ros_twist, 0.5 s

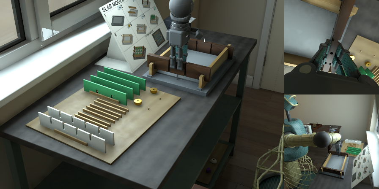R 617 -44 96, 0 0 -100, 27 96 0, 17. Camera 451 1269 754, 20 -83 -52, -97 -23 0

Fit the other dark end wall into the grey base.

twist: {linear: {x: 0.000, y: 0.000, z: -0.024}, angular: {x: 0.00, y: 0.00, z: 0.00}}
gripper: {position: 0.009}
